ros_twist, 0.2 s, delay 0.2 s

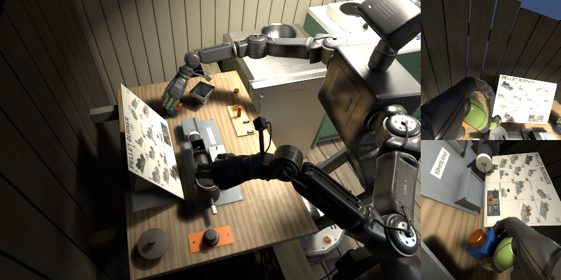R 693 -327 63, 37 -19 -91, 44 90 -1, 50, tips 16 14 125, 21 79 125, 4 80 125, -12 79 121, -28 76 109. L 591 225 339, 28 -71 -65, -93 -37 0, 46, tips 15 -16 124, 23 -77 126, 6 -78 125, -10 -40 66, -22 -39 60. Base. Camera 651 668 970, -8 -63 -77, -99 14 0

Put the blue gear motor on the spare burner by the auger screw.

right_twist: {linear: {x: 0.001, y: 0.004, z: 0.001}, angular: {x: 0.00, y: 0.00, z: 0.00}}
right_gripper: {position: 0.036}
right_thumb: {thumb_x: 0.000, thumb_y: 0.000, thumb_z: 0.000}
right_index: {index_x: 0.000, index_y: 0.000, index_z: 0.000}
right_middle: {middle_x: 0.000, middle_y: 0.000, middle_z: 0.000}
right_ring: {ring_x: 0.000, ring_y: 0.000, ring_z: 0.000}
right_little: {little_x: 0.000, little_y: 0.000, little_z: 0.000}
left_twist: {linear: {x: 0.000, y: 0.000, z: 0.000}, angular: {x: 0.00, y: 0.00, z: 0.00}}
left_gripper: {position: 0.046}
left_thumb: {thumb_x: 0.000, thumb_y: 0.000, thumb_z: 0.000}
left_index: {index_x: 0.000, index_y: 0.000, index_z: 0.000}
left_middle: {middle_x: 0.000, middle_y: 0.000, middle_z: 0.000}
left_ring: {ring_x: 0.000, ring_y: 0.000, ring_z: 0.000}
left_little: {little_x: 0.000, little_y: 0.000, little_z: 0.000}
cmd_vel: {linear: {x: 0.000, y: 0.000}, angular: {z: 0.00}}
